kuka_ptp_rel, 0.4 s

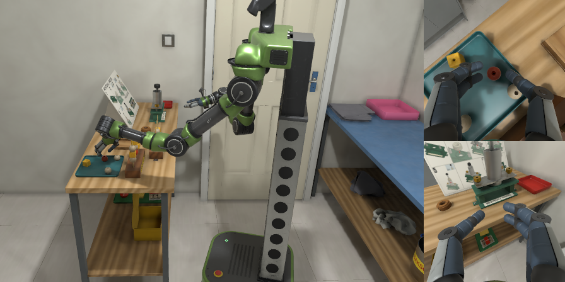R joints 62 7 101 77 -99 29, 502 -555 121, 93 -14 -34, -15 -99 0, 32, tips 0 -26 146, 12 24 147, -12 24 147. L joints -4 39 62 46 -91 55, 765 71 60, 50 -22 -84, -50 -86 -7, 39, tips 0 29 145, 12 -28 146, -12 -28 146. Torso joints 554. Base. Camera -44 1581 904, 16 -89 -42, -98 -20 4

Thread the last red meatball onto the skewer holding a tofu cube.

L: PTP_REL {A1 -0.03, A2 0.24, A3 -1.79, A4 0.04, A5 0.67, A6 -1.39}
L: GRIP(39.6)
